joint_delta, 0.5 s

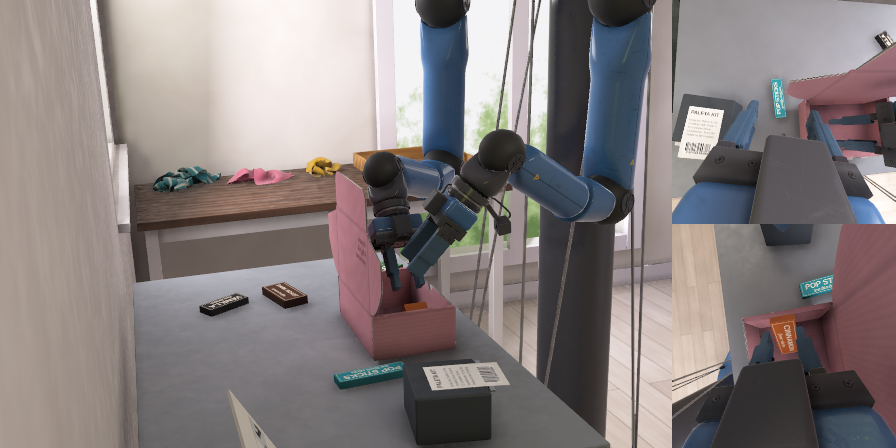R joints -23 -4 111 23 -81 -41, 433 29 121, 24 53 -82, 91 -41 0, 34. L joints 0 -2 123 22 -87 -30, 512 131 205, 52 -38 -76, -59 -81 0, 70. Torso joints 805. Base. Camera 1384 1047 622, -59 -76 -27, -78 62 -5

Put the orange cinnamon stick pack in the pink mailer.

R501497480502521490530
